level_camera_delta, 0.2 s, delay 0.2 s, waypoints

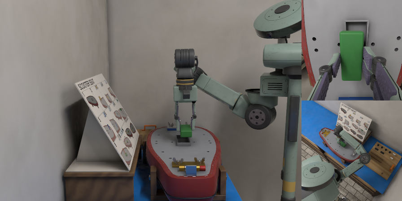R 123 271 1160, 1 100 0, -100 1 5, 40. Base. Camera 451, 0 15 99, 100 2 0

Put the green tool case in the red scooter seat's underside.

R490510486499499501488 B500500500
